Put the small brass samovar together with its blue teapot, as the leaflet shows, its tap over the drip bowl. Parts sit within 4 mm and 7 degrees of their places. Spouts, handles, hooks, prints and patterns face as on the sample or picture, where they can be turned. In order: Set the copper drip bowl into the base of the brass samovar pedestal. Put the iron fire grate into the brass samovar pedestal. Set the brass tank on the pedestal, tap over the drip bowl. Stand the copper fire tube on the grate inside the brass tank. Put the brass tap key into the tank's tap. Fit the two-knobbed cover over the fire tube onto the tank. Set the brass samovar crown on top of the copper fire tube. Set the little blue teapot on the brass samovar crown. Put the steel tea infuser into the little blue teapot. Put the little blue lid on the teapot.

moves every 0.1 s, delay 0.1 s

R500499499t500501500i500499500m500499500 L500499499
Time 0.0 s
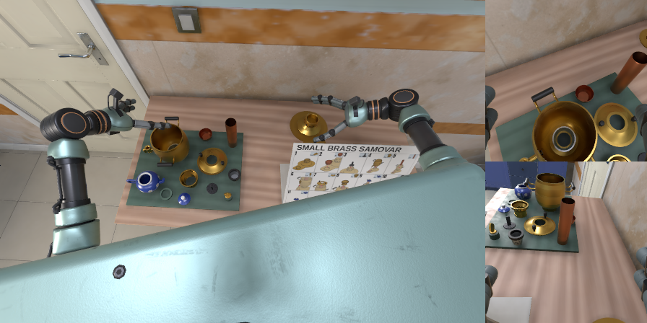C566 R563652357412546513505483598126t500425646i512574647m488574647e611604273 L425640352539567563585501447126t500575645i512426647m488426647e417623240

R500499500498502499500t500509500i500491500m500491500 L499502496501499500500
R501500502496504497500t500512500i500488500m500488500 L497507492501498500500
R503501504494506496500t500511500i500489500m500489500 L495512487502497501500
R504502505491509495500t500508499i500490499m500490499 L493516484503495501500
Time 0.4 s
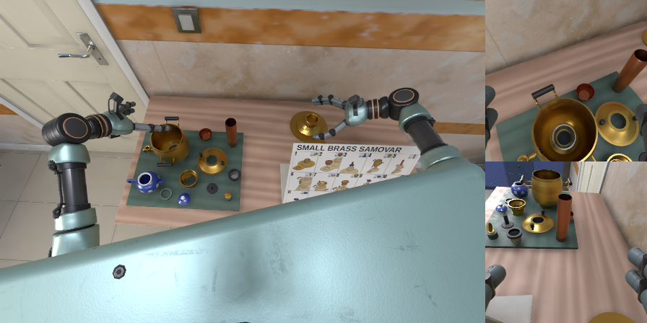C566 R564652358414549514509487599112t500435646i512563647m488563647e612604273 L425642350538567564586502448126t500575645i512426647m488426647e417623238

R505502506489511493500t500506500i500489500m500489500 L492520480504494501500
R506502506489511493500t500506500i500489500m500489500 L492521477504494501500
R506503507490512493500t500506500i500488500m500488500 L492523475504493502500
R506502506490513493500t500507500i500496500m500496500 L491524475504493502500
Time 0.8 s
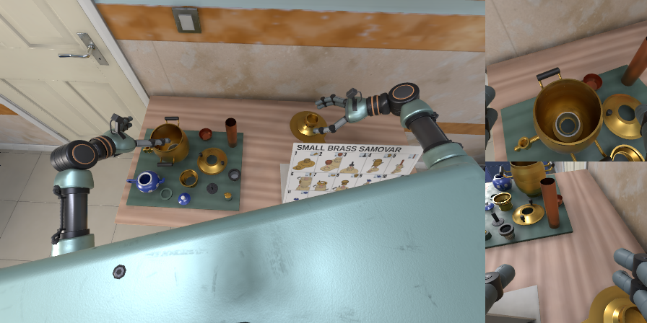C566 R567654362422560519524502597091t500443646i512551647m488551647e613602273 L421651342530564571590506456126t500575645i512426647m488426647e417624225

R507502505490513493500t500508500i500496500m500496500 L491523475504493502500
R507502505490513493500t500508500i500497500m500497500 L491522474504493501500
R507502504490514493500t500500501i500496500m500496500 L492521472504493501500
R507502503491514494500t500509500i500488499m500488499 L492520472504493502500
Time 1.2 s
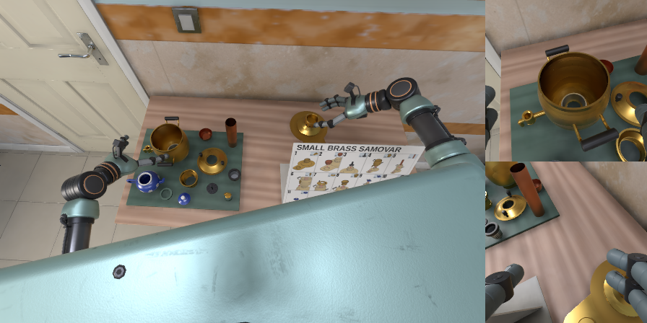C566 R570656365433571523544512589077t500452646i512545647m488545647e614601273 L417662331521560577594510467126t500575645i512426647m488426647e417622209

R507502503492514494500t500503500i500499500m500499500 L491519472504492502500
R508502502492514494500t500501499i500501500m500501500 L491519471504492502500
R508501501492514494500t500499499i500505500m500505500 L491519470504493502500
R508501500492515494500 L491517471503493502500
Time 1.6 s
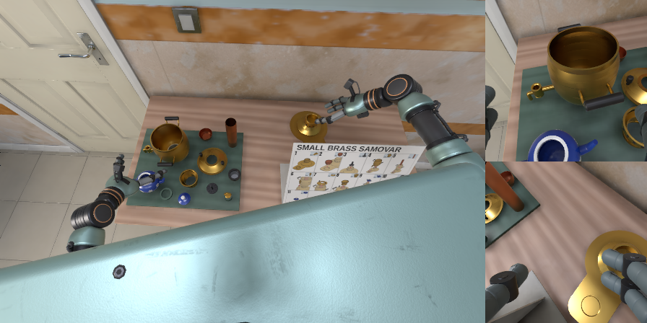C566 R574657367445579526563518575071t500454646i512542647m488542647e615601273 L414670319510556583596515478126t500575645i512426647m488426647e419619196

R508501500492515494500 L491516470503492502500
R508501499493515495500 L492515469503492502500
R508501498494516495500 L492514469503492502500
R508501497494516494500 L492513468503492502500
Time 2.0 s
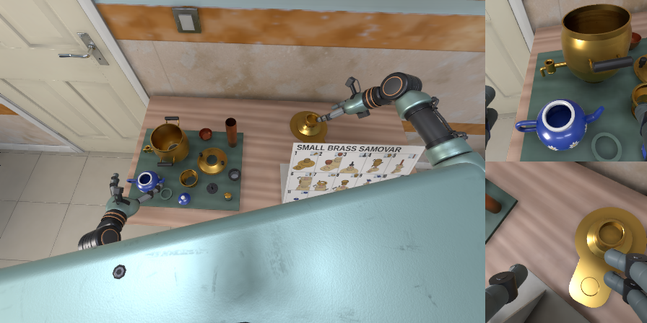C566 R578658367459587528580520557072t500455645i512544646m488544646e615601272 L410677307499552585598519490126t500575645i512426647m488426647e422615186

R509501497494516494500 L492513468503492502500
R509501497494516495500 L492513468503492503500
R509501496495516495500 L492512468502492503500
R508500495495516494500 L492511467502492502500
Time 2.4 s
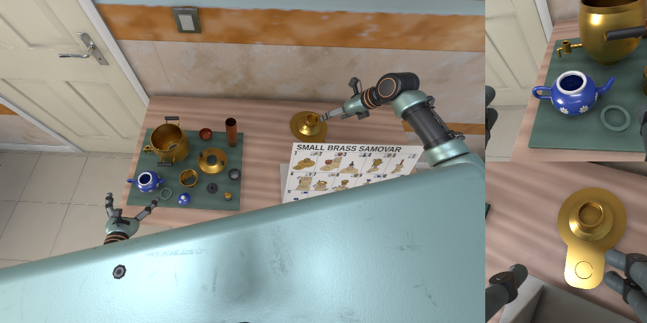C566 R582659366473592528593517534072t500455645i512544646m488544646e615601272 L406683293486548587597522503126t500575645i512426647m488426647e425610179

R509500494496516494500 L492510467502491502500
R509500494496516495500 L492510467502491503500
R509500494496517495500 L492509467502492503500
R509500494497517495500 L493509466501492503500
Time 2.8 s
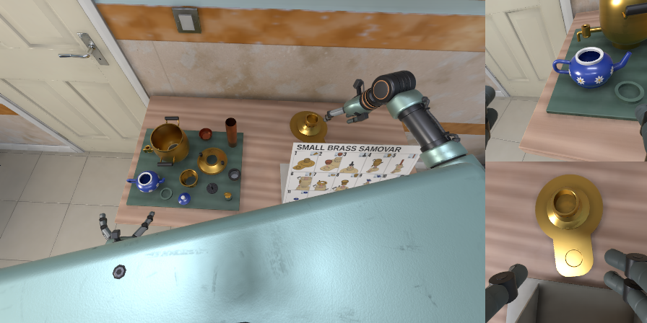C566 R586660364486595527599511513072t500455645i512544646m488544646e614602271 L403687281475545586596525514126t500575645i512426647m488426647e429607173

R509499493498516495500 L493507470501492503500
R509500492498516495500 L494506473501492502500
R507500493498514495500 L495505477501494502500
R505500495498510497500 L496503484501496502500
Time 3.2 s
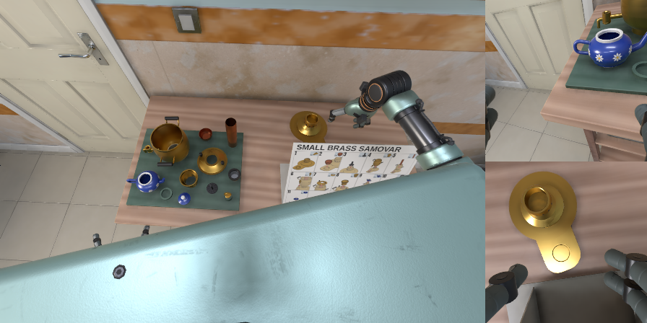C566 R591660361501597525599503484072t500455645i512544646m488544646e613603271 L399690266462542582592529527126t500575645i512426647m488426647e433604169

R503499497499506498500 L497502491
L499500496500499500500
L500500499
hold
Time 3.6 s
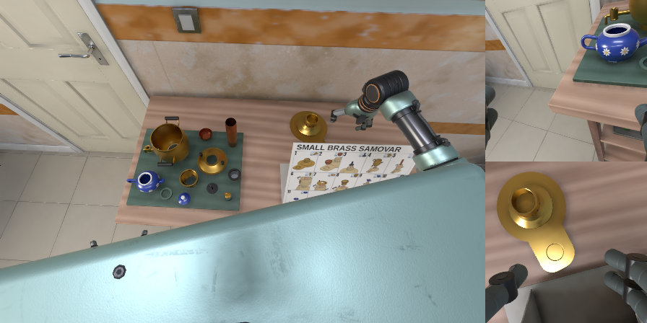C566 R593660360506597524597500476072t500455645i512544646m488544646e612604270 L398691263460541582591530530126t500575645i512426647m488426647e434603169

hold
hold
R499499499
hold
R499499499
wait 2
B500500501
B500501510
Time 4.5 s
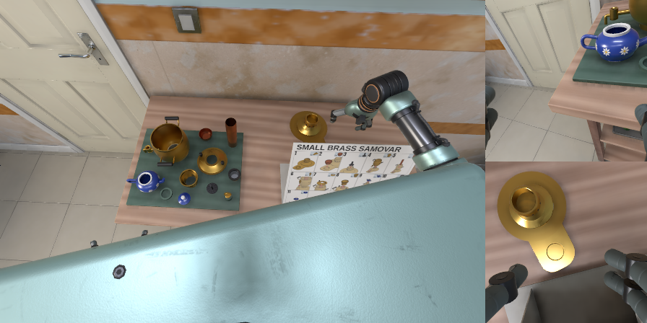C566 R592660360506597524597500477072t500455645i512544646m488544646e612604270 L398691263460542582591530530126t500575645i512426647m488426647e434603169

B499503525
B498504541
B498505553
B498506562
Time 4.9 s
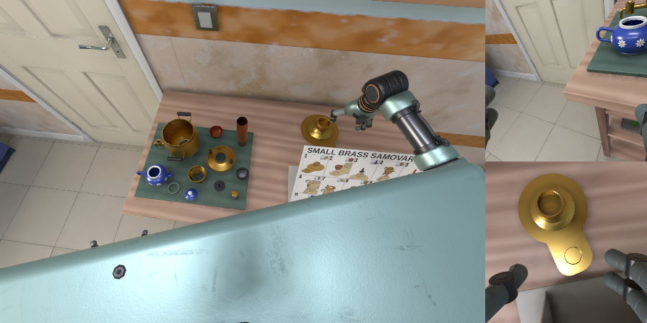C566 R592661360506597524597500477072t500455645i512544646m488544646e611604270 L398691263460542581591530530126t500575645i512426647m488426647e434603168

B497507567
B497507566
B497506561
B498505551
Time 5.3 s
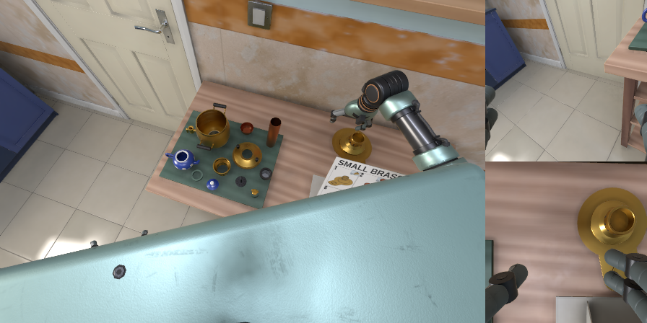C566 R592660360506597524597500477072t500455645i512544646m488544646e614604268 L399691263460542582591530530126t500575645i512426647m488426647e433603170

B499504538
B499502522
B500501510
B501501513
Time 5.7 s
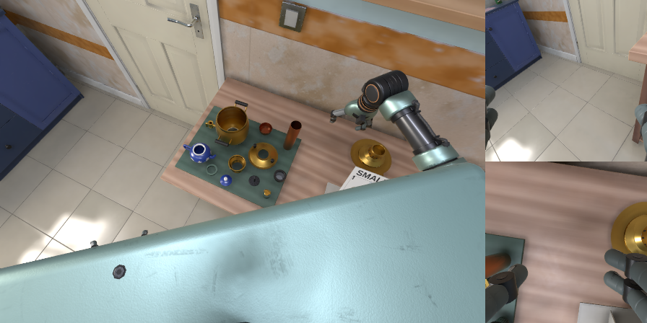C566 R593660360506597523597500477072t500455645i512544646m488544646e613604270 L399691263460542582591530530126t500575645i512426647m488426647e434603169

B502501528
B503502544
B504503556
B504503563
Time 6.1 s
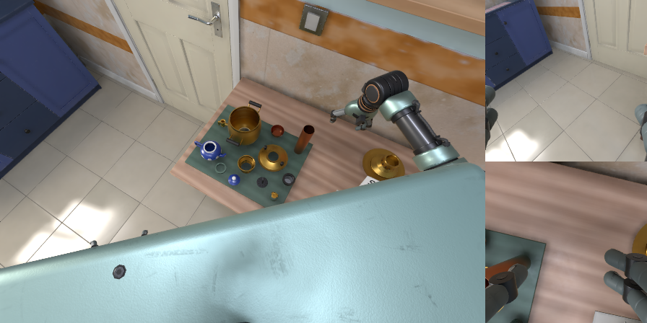C566 R592660360506597524597500477072t500455645i512544646m488544646e611604271 L398691263460541582591530530126t500575645i512426647m488426647e433603169

B504503568
B504503564
B504503559
B503502547
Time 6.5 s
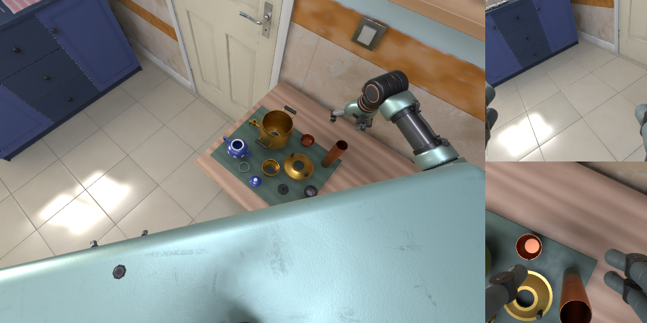C566 R592660360506597524597500477072t500455645i512544646m488544646e612604270 L399691263460542582591530530126t500575645i512426647m488426647e434603168

B502501533
B501500518
hold
hold
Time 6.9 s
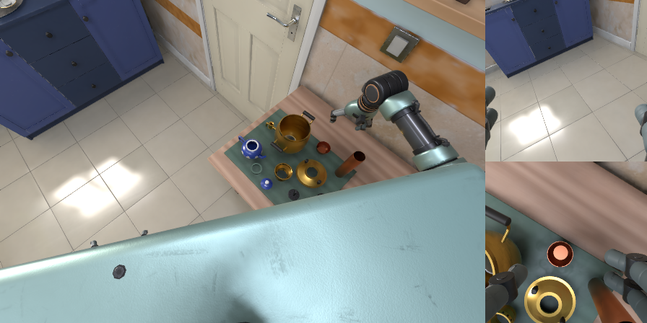C566 R593660360506597523597500477072t500455645i512544646m488544646e612604270 L399691263460542582591530530126t500575645i512426647m488426647e434603169

hold
hold
hold
R498511499
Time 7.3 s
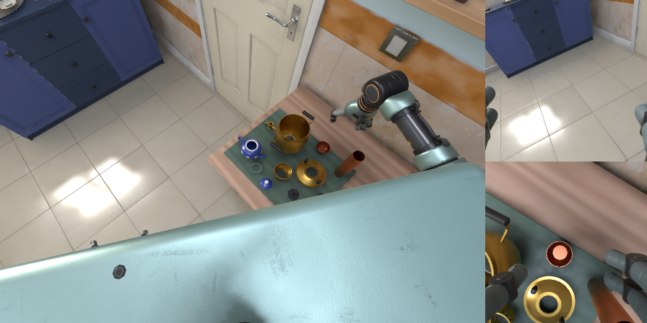C566 R592660360506597524597500477072t500455645i512544646m488544646e612604270 L398691263460541582591530530126t500575645i512426647m488426647e434603169

R497524499
R496538498
R494546499
R493549498
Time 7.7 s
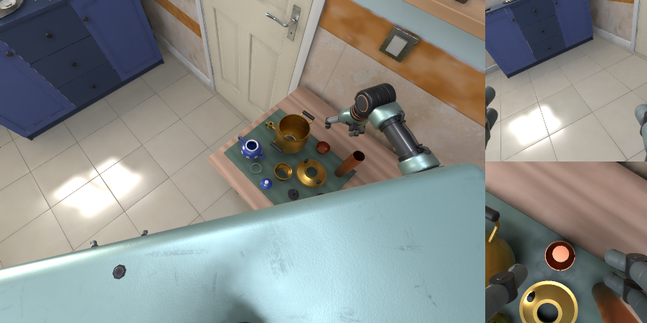C566 R591673360506597523597500477072t500455645i512544646m488544646e606610269 L398691263460542582591530530126t500575645i512426647m488426647e434603169

R492547498
R493539498
R495527498
R497513498
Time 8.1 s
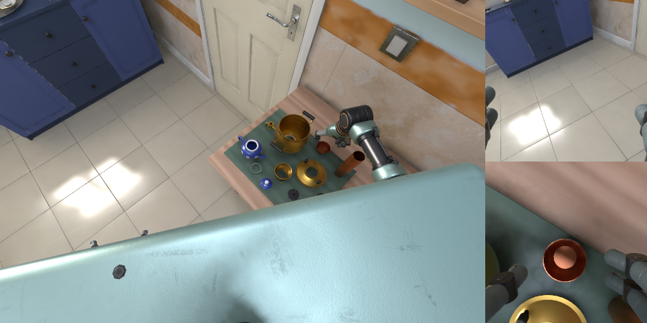C566 R588692359506597523597500477072t500455645i512544646m488544646e594618268 L399691263460542581591530530126t500575645i512426647m488426647e434603169

R499503499
hold
hold
hold
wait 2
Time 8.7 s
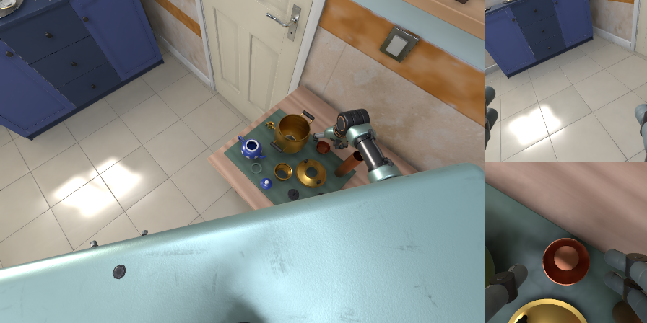C566 R588694359506597524597500477072t500455645i512544646m488544646e592619268 L399691263460542582591530530126t500575645i512426647m488426647e434603169

R501499500
hold
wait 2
R499509499
R499518500
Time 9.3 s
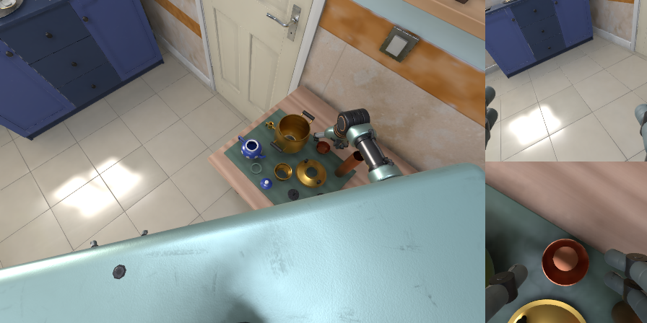C566 R588695359506597524597500477072t500455645i512544646m488544646e592618269 L399691263460542582591530530126t500575645i512426647m488426647e434603169

R499522500
R499520500
R499516499
R499513499
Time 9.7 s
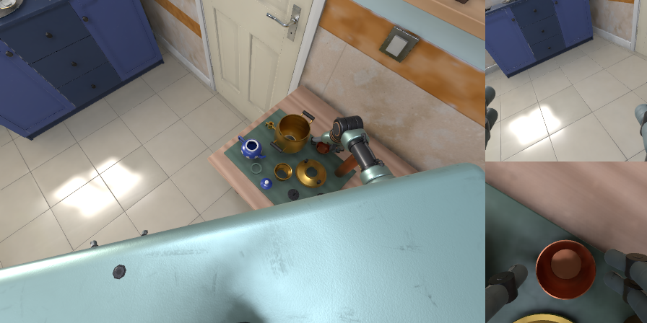C566 R588704359506597524597500477072t500455645i512544646m488544646e588620271 L399691263460542581591530530126t500575645i512426647m488426647e434603169

R500507499
hold
hold
Rt500505500i500495500m500495500
hold
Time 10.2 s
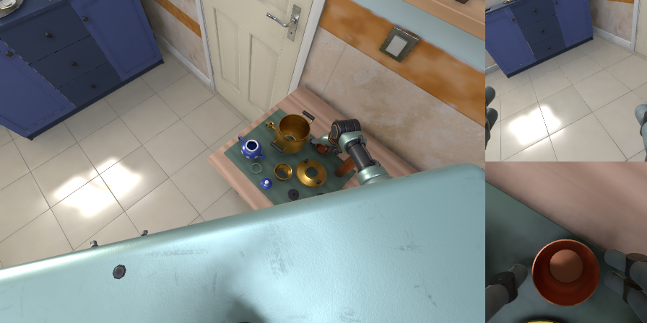C566 R588707359506597524597500477072t500455645i512544646m488544646e586620272 L399691263460542582591530530126t500575645i512426647m488426647e434603169

Rt500505500i500495500m500495500
Rt500505500i500495500m500495500
Rt500505500i500495500m500495500
Rt500505500i500495500m500495500
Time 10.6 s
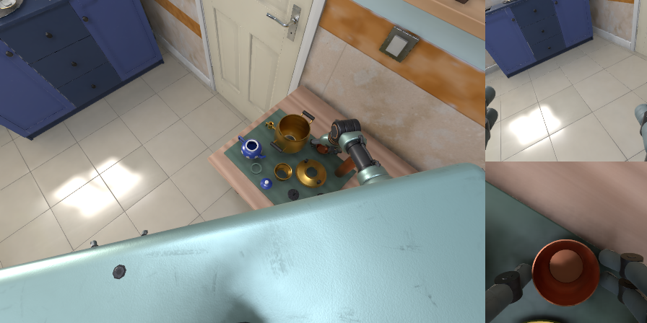C566 R588707359506597524597500477062t500460645i512539646m488539646e587620272 L399691263460542582591530530126t500575645i512426647m488426647e434603169

Rt500505500i500495500m500495500
Rt500505500i500495500m500495500
Rt500499500i500501500m500495500
Rt500502500i500498500m500499500
Rt500506499i500495499m500497499
Rt500511498i500492499m500494499
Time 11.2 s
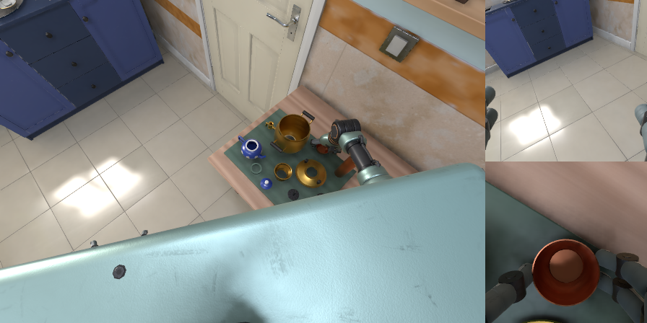C566 R588707359506597524597500477053t500464646i512534647m488533647e587620272 L399691263460542582591530530126t500575645i512426647m488426647e434603169

Rt500511498m500493499
Rt500511498i500492499m500492499
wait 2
R500493500500499500500
R501486500500497500500
R504484500500493500500
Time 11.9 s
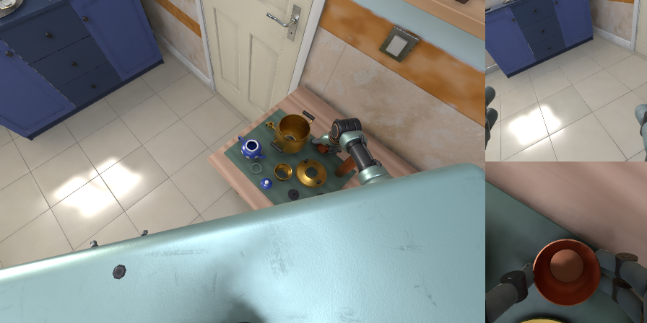C566 R588706359506597524597500477051t500466645i512534647m488533647e587620271 L399691263460542582591530530126t500575645i512426647m488426647e434603169

R507486500500488500500
R513486501499485500500
R521486502500483500500
R527487502500482500500
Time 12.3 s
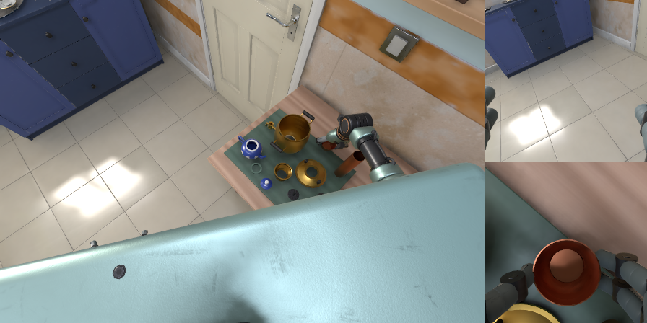C566 R592699360501597524600500496051t500466645i512534647m488533647e593618270 L399691263460542582591530530126t500575645i512426647m488426647e434603169

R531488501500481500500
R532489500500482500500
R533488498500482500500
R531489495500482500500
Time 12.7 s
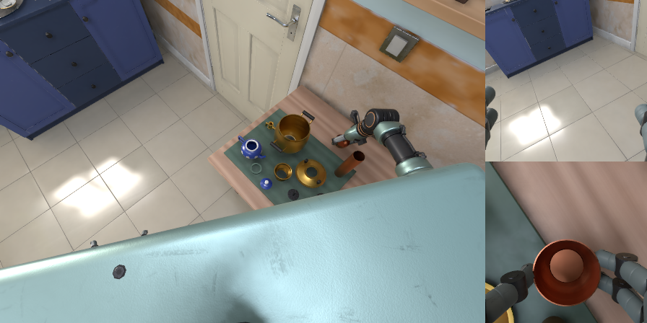C566 R605694360494597523597500524051t500466645i512534647m488533647e603611272 L398691263460542582591530530126t500575645i512426647m488426647e434603169

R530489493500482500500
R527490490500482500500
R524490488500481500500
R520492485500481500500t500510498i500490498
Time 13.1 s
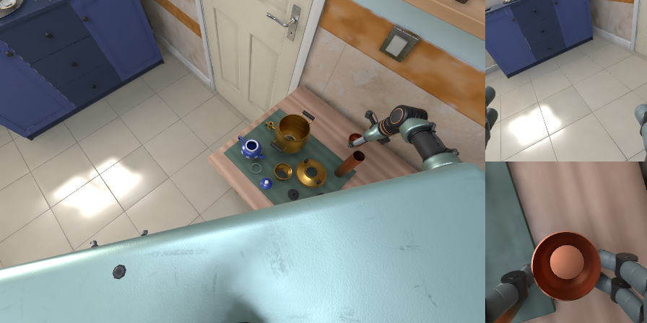C566 R618690357488597521587500550044t500469645i512532646m488529646e611604272 L398691263460542582591530530126t500575645i512426647m488426647e434603169

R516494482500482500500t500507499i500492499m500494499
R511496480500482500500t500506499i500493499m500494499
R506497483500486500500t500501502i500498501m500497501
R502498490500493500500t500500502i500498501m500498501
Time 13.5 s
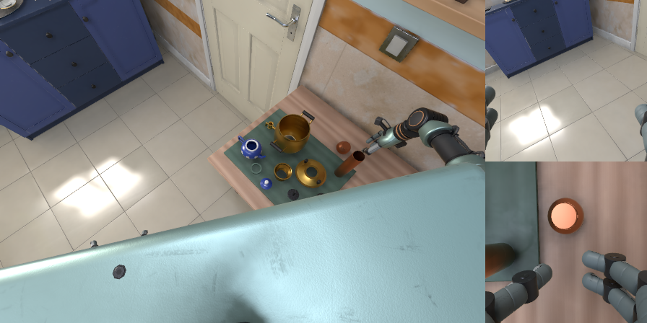C566 R624688350483597517572500570027t500478643i512523645m488523645e617598270 L398691263460541582591530530126t500575645i512426647m488426647e434603169

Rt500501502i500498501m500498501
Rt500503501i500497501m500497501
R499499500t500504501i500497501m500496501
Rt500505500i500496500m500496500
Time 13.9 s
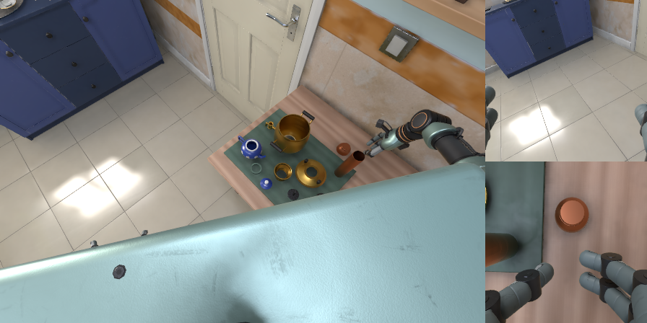C566 R625688348482597516567500574023t500480645i512520646m488520647e619597268 L398691263460541582591530530126t500575645i512426647m488426647e434603169

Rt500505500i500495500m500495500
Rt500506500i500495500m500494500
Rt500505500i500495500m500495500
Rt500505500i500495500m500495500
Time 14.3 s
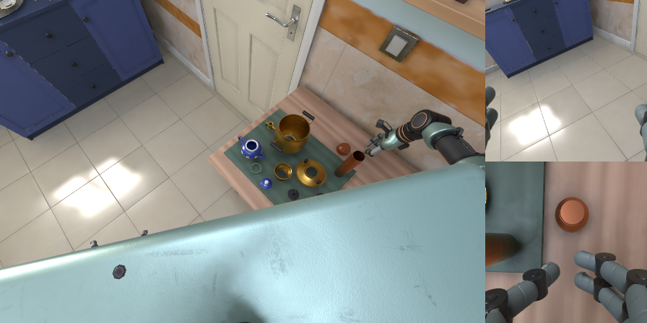C566 R625688348482597516567500574011t500486646i512515647m488514647e619597268 L398691263460541582591530530126t500575645i512426647m488426647e434603169

Rt500505500i500495500m500494500
Rt500505500i500495500m500495500
Rt500496500i500502500m500503500
R499501501502501502500t500485500i500512500m500513500
